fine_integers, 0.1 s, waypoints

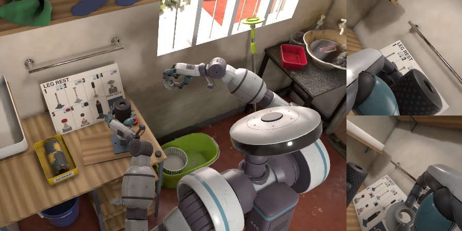R 730 -117 1146, 34 43 -84, 53 65 55, 18, tips 24 31 133, 26 83 135, 8 56 79. L 728 151 1064, 82 -55 -17, -55 -83 1, 71, tips 22 -9 153, 30 -100 154, 6 -102 154. Base. Camera -284 595 2348, 52 -39 -76, -52 -85 8
72987,-11657,114571,9566,26761,8042,1806,2424,3131,13347,2612,8349,13525,839,5604,7926,72835,15097,106445,20602,-6161,17300,7075,2222,-941,15316,2953,-9951,15440,590,-10161,15433,0,0,0

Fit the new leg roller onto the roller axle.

73071,-11626,114585,9565,26758,8046,298,2460,3380,13221,2592,7933,13405,844,5543,7866,72745,15105,102853,20733,-6111,17351,5599,2509,-4837,14663,2963,-7409,15062,655,-8757,15224,-17,34,-6
